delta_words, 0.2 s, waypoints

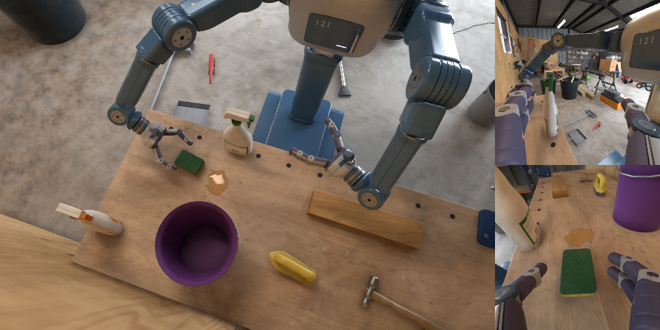R -235 983 401, 72 57 -40, -49 0 -87, 90, tips 0 -54 145, 12 53 147, -12 53 147. L 191 805 383, -68 0 73, 73 1 68, 126, tips 0 75 145, 12 -74 147, -12 -74 147. Camera 1059, 0 94 34, 100 0 0

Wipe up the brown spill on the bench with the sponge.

R right 3 down 10 near 2 close 6t500505500i500495500m500496500 L right 0 tipaway 0t500500500i500501500m500501500
